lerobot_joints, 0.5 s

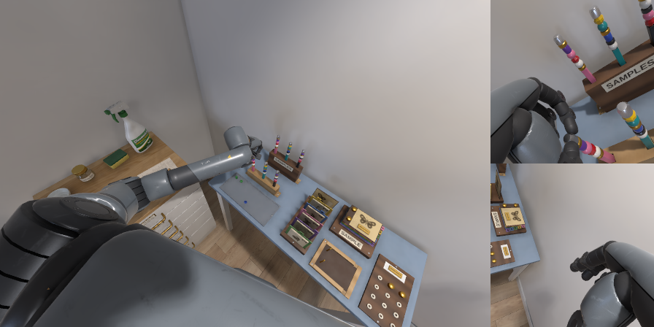R joints 62 138 -79 68 -43 86 112, 254 -682 1361, -26 -12 -96, 93 24 -28, 96, tips 17 -13 122, 29 106 123, 6 107 125, -18 107 121. L joints 20 41 -40 102 21 -60 40, 593 178 957, 0 1 -100, -99 17 0, 1, tips 17 -33 107, 25 -57 109, 6 -44 73, -13 -40 65. Torso joints 813. Base. Head 22 53. Camera 119 27 1560, 56 22 -80, 37 -93 0
{"right_j1.pos": 61.8, "right_j2.pos": 138.2, "right_j3.pos": -79.1, "right_j4.pos": 68.0, "right_j5.pos": -42.9, "right_j6.pos": 86.1, "right_j7.pos": 112.1, "right_grip.pos": 100, "right_thumb_x.pos": 16.8, "right_thumb_y.pos": -12.7, "right_thumb_z.pos": 121.9, "right_index_x.pos": 29.1, "right_index_y.pos": 106.0, "right_index_z.pos": 123.5, "right_middle_x.pos": 5.6, "right_middle_y.pos": 107.0, "right_middle_z.pos": 124.6, "right_ring_x.pos": -18.0, "right_ring_y.pos": 106.8, "right_ring_z.pos": 121.1, "left_j1.pos": 20.1, "left_j2.pos": 40.9, "left_j3.pos": -40.2, "left_j4.pos": 102.2, "left_j5.pos": 20.5, "left_j6.pos": -60.0, "left_j7.pos": 40.0, "left_grip.pos": 1, "left_thumb_x.pos": 17.2, "left_thumb_y.pos": -32.6, "left_thumb_z.pos": 106.7, "left_index_x.pos": 24.8, "left_index_y.pos": -56.7, "left_index_z.pos": 108.7, "left_middle_x.pos": 5.6, "left_middle_y.pos": -43.8, "left_middle_z.pos": 72.7, "left_ring_x.pos": -13.2, "left_ring_y.pos": -40.3, "left_ring_z.pos": 64.7, "t1.pos": 813.1, "forward.pos": 0.0, "left.pos": 0.0, "turn_left.pos": 0.0, "pan.pos": 21.8, "tilt.pos": 52.9}

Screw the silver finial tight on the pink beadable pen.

{"right_j1.pos": 61.7, "right_j2.pos": 138.1, "right_j3.pos": -79.1, "right_j4.pos": 68.0, "right_j5.pos": -43.0, "right_j6.pos": 86.1, "right_j7.pos": 112.1, "right_grip.pos": 100, "right_thumb_x.pos": 16.8, "right_thumb_y.pos": -12.7, "right_thumb_z.pos": 121.9, "right_index_x.pos": 29.1, "right_index_y.pos": 105.9, "right_index_z.pos": 123.5, "right_middle_x.pos": 5.6, "right_middle_y.pos": 107.0, "right_middle_z.pos": 124.6, "right_ring_x.pos": -18.0, "right_ring_y.pos": 106.8, "right_ring_z.pos": 121.1, "left_j1.pos": 21.5, "left_j2.pos": 43.3, "left_j3.pos": -40.8, "left_j4.pos": 101.6, "left_j5.pos": 27.4, "left_j6.pos": -55.9, "left_j7.pos": 31.6, "left_grip.pos": 0, "left_thumb_x.pos": 20.6, "left_thumb_y.pos": -52.4, "left_thumb_z.pos": 96.5, "left_index_x.pos": 23.8, "left_index_y.pos": -37.7, "left_index_z.pos": 95.6, "left_middle_x.pos": 5.6, "left_middle_y.pos": -43.9, "left_middle_z.pos": 66.9, "left_ring_x.pos": -13.2, "left_ring_y.pos": -40.4, "left_ring_z.pos": 58.9, "t1.pos": 813.1, "forward.pos": 0.0, "left.pos": 0.0, "turn_left.pos": 0.0, "pan.pos": 21.8, "tilt.pos": 52.9}
